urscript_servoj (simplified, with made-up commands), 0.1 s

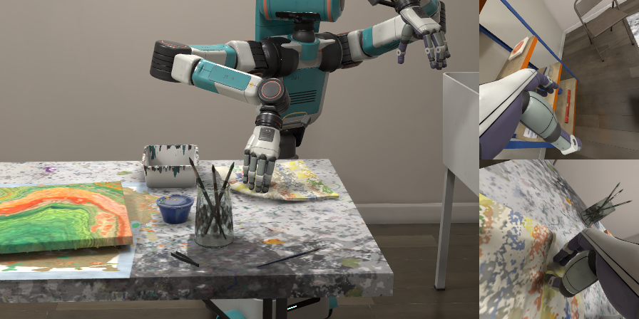R joints -47 106 52 105 56 -75 77, 560 -480 780, -8 -11 -99, 74 -67 2, 26, tips 15 27 122, 21 67 123, 4 68 123, -12 68 119, -28 70 108. L joints 123 8 -75 73 70 -97 62, 637 -67 1047, 0 0 -100, -100 0 0, 93, tips 15 10 122, 21 -103 119, 4 -105 123, -13 -106 119, -28 -102 98. Torso joints 196. Camera 2002 -1551 1355, -79 55 -27, 57 82 0
right: servoj([-0.8259, 1.8495, 0.9023, 1.8404, 0.9702, -1.3128, 1.3430])
right: rq_move(184)
right: set_thumb([0.015, 0.027, 0.122])
right: set_index([0.021, 0.067, 0.123])
right: set_middle([0.004, 0.068, 0.123])
right: set_ring([-0.012, 0.068, 0.119])
right: set_little([-0.028, 0.070, 0.108])
left: servoj([2.1472, 0.1330, -1.3095, 1.2698, 1.2231, -1.6856, 1.0780])
left: rq_move(0)
left: set_thumb([0.015, 0.010, 0.122])
left: set_index([0.021, -0.103, 0.119])
left: set_middle([0.004, -0.105, 0.123])
left: set_ring([-0.013, -0.106, 0.119])
left: set_little([-0.028, -0.102, 0.098])
set_torso([0.196])

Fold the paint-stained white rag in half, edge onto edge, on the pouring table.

right: servoj([-0.8259, 1.8534, 0.9014, 1.8275, 0.9747, -1.3063, 1.3359])
right: rq_move(209)
right: set_thumb([0.015, 0.032, 0.122])
right: set_index([0.021, 0.060, 0.122])
right: set_middle([0.004, 0.064, 0.123])
right: set_ring([-0.012, 0.063, 0.119])
